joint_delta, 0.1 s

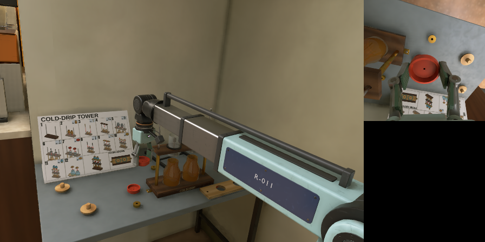R joints -8 91 134 134 0 -91 -9, 772 99 954, 0 1 -100, -29 96 1, 54. Torso joints 673. Camera -78 466 1433, 81 -50 -32, -50 -86 9

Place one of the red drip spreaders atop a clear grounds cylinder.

R534542498498496455441489
